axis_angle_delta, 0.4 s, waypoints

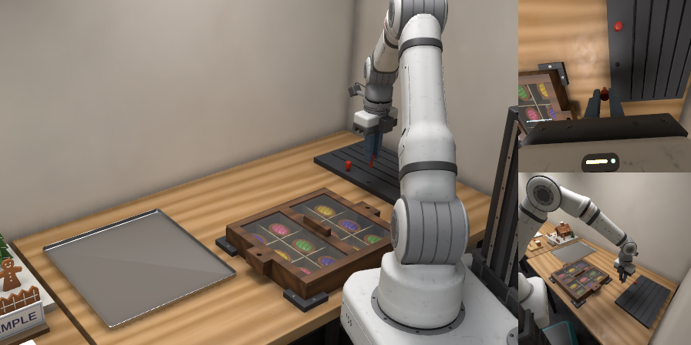R -99 -552 121, 1 -1 -100, -93 -38 0, 14. Base. Camera 611 861 869, -25 -85 -46, -96 28 1

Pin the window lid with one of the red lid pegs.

position: 5.2 10.4 -0.1; rotation: 0.94 -0.34 0.02 0.3; gripper: 0.0
